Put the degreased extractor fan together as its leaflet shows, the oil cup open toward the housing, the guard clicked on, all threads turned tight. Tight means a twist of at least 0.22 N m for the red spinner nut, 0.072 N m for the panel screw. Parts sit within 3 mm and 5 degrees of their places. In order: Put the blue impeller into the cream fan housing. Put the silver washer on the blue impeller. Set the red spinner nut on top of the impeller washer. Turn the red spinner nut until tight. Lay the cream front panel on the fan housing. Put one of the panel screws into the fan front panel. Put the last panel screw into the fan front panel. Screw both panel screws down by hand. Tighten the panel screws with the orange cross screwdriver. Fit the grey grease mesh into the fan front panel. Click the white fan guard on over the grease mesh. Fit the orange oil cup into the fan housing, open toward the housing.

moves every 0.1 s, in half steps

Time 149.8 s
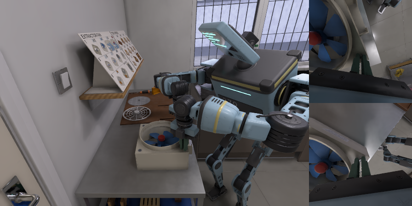C526 R528625437501600500575500566008e506582511 L526625388500600499578499437007e592574347

hold
hold
R500500500500500500510 L500500500500500500510
R500500500500500500508 L500500500500500500509
hold
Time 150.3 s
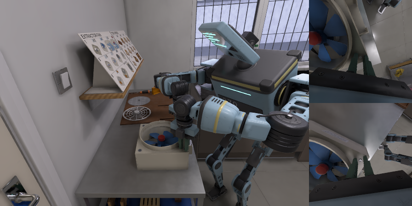C526 R528625437500600500578500563016e506582511 L526624388500600499578499437016e592574347

hold
R500500500500492500500 L500500500500492500500
R500500500500456500500 L500500500500456500500
R500500500500416500500 L500500500500416500500
R500500500500398500500 L500500500500398500500
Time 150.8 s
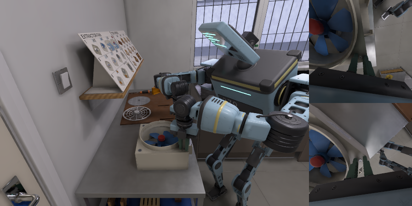C526 R528625437501600500554500584016e506582511 L526625388501600500594499466016e592574347

R500500500500396500500e500494500 L500500500498394499500
R500500500500396500500 L500500500498394499500
R500500500500394500500 L500500500499394502500
R500500500500394500500 L500500500499392502500
R500500500500394500500 L500500500500392500500
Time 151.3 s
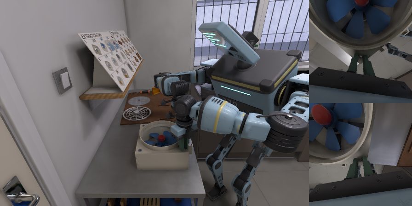C526 R528625437501600500469500595016e506582511 L526625388500600499586500552016e592574347

R500500500500394500500 L500500500500394500500
R500500500500396500500e499494502 L500500500500394500500e500492500
R500500500500394500500 L500500500500394500500
R500500500499394502500 L500500500500394500500
R500500500500396500500 L500500500500394500500
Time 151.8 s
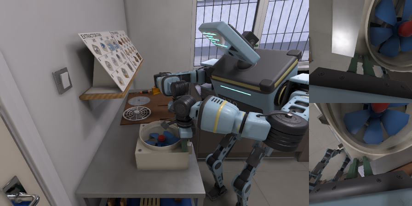C526 R528625437501600500401501517016e506581511 L526625388501600500493500600016e592574347

R500500500500394500500 L500500500498392499500
R500500500500394500500 L500500500498392499500
R500500500500394500500 L500500500499394502500
R500500500500394500500e499494502 L500500500499394502500
R500500500500396500500 L500500500500394500500
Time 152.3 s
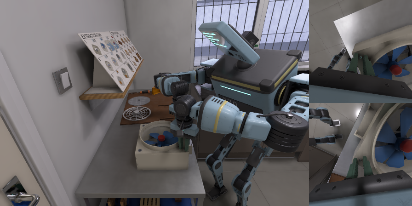C526 R528625437501600500432501427016e506582510 L526625388500600499412500548016e592574347

R500500500500396500500 L500500500500394500500
R500500500500394500500 L500500500500394500500
R500500500500394500500 L500500500500394500500
R500500500500394500500 L500500500500400500500
R500500500500394500500 L500500500500436500500
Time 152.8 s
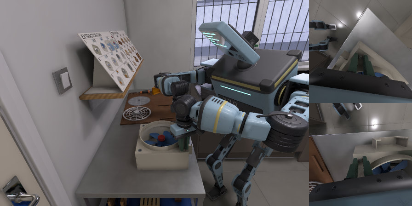C526 R528625437501600500524500403016e506582511 L526625388500600499411500454016e592574347

R500500500500402500500e499494502
R500500500500440500500
R500500500500478500500
hold
L500500500500500500484
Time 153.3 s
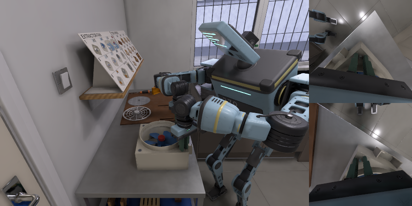C526 R528625437501600500565499424016e506581511 L526625388500600499416500446016e592574347

hold
hold
L500500500
R500500500500500500484 L500500500500508500500
L500500500500544500500
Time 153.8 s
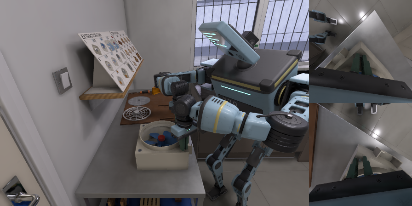C526 R528625437501600500565499424013e506581511 L526625388500600499415500448008e592574347

R500500500500508500500 L500500500500584500500
R500500500500544500500 L500500500500602500500e498494501
R500500500500582500500 L500500500500606500500
R500500500500602500500 L500500500500606500500
R500500500500606500500 L500500500501606498500
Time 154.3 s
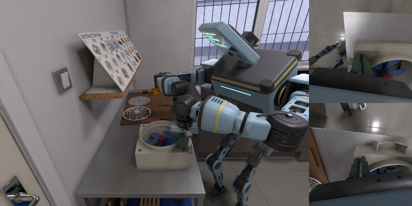C526 R528625437501600500519500402008e506582511 L526625388500600499406500534008e592574347

R500500500500606500500e499496502 L500500500501606498500
R500500500500604500500 L500500500500608500500
R500500500500604500500 L500500500500608500500
R500500500500606500500 L500500500500606500500
R500500500500606500500 L500500500500606500500
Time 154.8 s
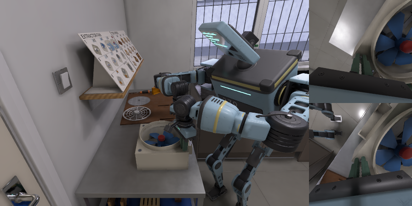C526 R528625437500600500429500430008e506582510 L526625388501600499477501597008e592574347

R500500500500606500500e499496502 L500500500500606500500
R500500500498606499500 L500500500500606500500
R500500500498606499500 L500502500500608500500
R500500500500606500500 L500502500501608498500
R500500500500606500500e499496502 L500502500501606498500
